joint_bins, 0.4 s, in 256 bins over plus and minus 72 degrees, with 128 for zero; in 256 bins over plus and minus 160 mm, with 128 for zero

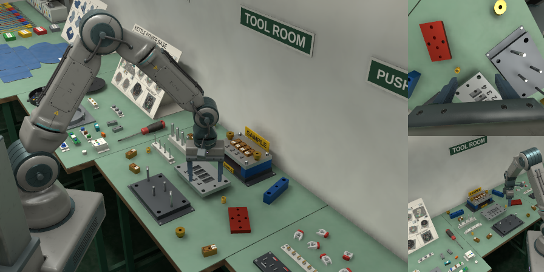R joints 46 30 -19 112 15 40 -83, 288 -408 105, 0 0 -100, -16 99 0, 76. Torso joints 512. Base. Camera -789 -605 943, 83 15 -53, 18 -98 0

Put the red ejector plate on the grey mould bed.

147 145 133 109 130 129 110 176 128 128 128 128
